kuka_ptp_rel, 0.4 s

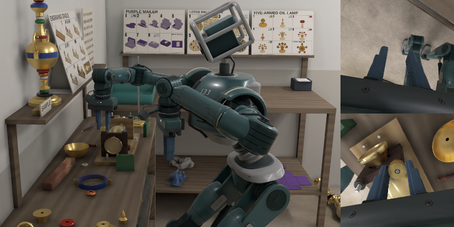R joints 97 44 -85 100 -83 98 -2, 466 -196 898, 0 1 -100, 84 -54 -1, 28. L joints 105 78 -79 126 -72 109 -129, 322 322 951, -1 0 -100, 0 -100 0, 32. Torso joints 257. Base. Camera 638 1586 1420, -24 -94 -25, -97 24 1

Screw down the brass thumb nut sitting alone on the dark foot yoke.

R: PTP_REL {A1 -0.02, A2 0.02, A3 0.04, A4 0.04, A5 -0.01, A6 -0.06, A7 0.26}
R: GRIP(39.1)
